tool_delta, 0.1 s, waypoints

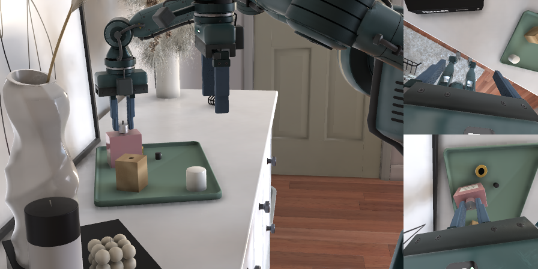R -185 407 1471, -1 100 1, 95 0 32, 23. L 17 250 1062, 0 100 0, -16 0 99, 110. Base. Camera 1467, 0 28 96, 100 2 0

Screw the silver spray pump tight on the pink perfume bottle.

R500500503500500519477 L500500500 B500500500
